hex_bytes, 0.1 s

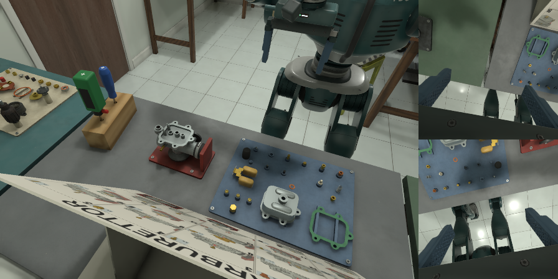R 187 286 509, 0 100 0, -92 0 39, 110. L 482 254 214, 0 100 0, -92 0 38, 110. Base. Camera 563, 0 73 68, 100 0 0

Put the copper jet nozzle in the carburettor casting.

80080080080080080000080080080080080080000081D7F180B
